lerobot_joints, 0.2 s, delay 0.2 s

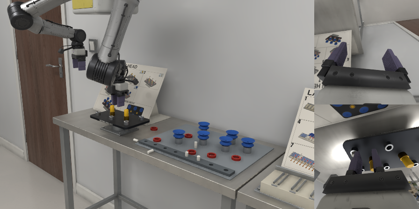R joints -22 -3 -58 98 -19 -88 39, 90 86 103, 0 0 -100, 30 -95 0, 28. L joints -66 18 39 130 44 -76 -16, 24 475 232, 0 0 -100, 0 100 0, 94. Torso joints 675. Base. Camera -477 -1253 489, 49 83 -26, 86 -50 1
{"right_j1.pos": -21.5, "right_j2.pos": -2.5, "right_j3.pos": -57.8, "right_j4.pos": 98.0, "right_j5.pos": -19.3, "right_j6.pos": -88.2, "right_j7.pos": 38.9, "right_grip.pos": 29, "left_j1.pos": -65.9, "left_j2.pos": 18.2, "left_j3.pos": 39.1, "left_j4.pos": 129.7, "left_j5.pos": 44.0, "left_j6.pos": -76.4, "left_j7.pos": -15.6, "left_grip.pos": 100, "t1.pos": 674.9, "forward.pos": 0.0, "left.pos": 0.0, "turn_left.pos": 0.0}

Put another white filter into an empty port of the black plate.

{"right_j1.pos": -20.9, "right_j2.pos": 8.9, "right_j3.pos": -51.1, "right_j4.pos": 108.7, "right_j5.pos": -10.7, "right_j6.pos": -88.7, "right_j7.pos": 33.8, "right_grip.pos": 29, "left_j1.pos": -65.9, "left_j2.pos": 18.2, "left_j3.pos": 39.1, "left_j4.pos": 129.7, "left_j5.pos": 43.9, "left_j6.pos": -76.4, "left_j7.pos": -15.6, "left_grip.pos": 100, "t1.pos": 674.9, "forward.pos": 0.0, "left.pos": 0.1, "turn_left.pos": 0.0}
